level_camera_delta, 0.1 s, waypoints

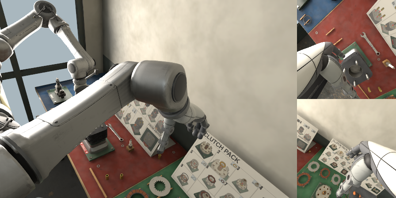R 119 384 379, 0 100 0, 81 0 59, 104, tips 9 -10 133, 25 112 135, 7 113 135, -11 113 131. L -229 697 836, 46 60 -65, 36 -80 -48, 73, tips 9 9 133, 16 -112 134, 7 -47 82, -11 -43 73. Base. Camera 1757, 6 58 82, 99 -11 0

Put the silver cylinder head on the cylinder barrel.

R500500500500500500500 L518519557514528507480t503485501i500514501m500500499r500500499 B500499500
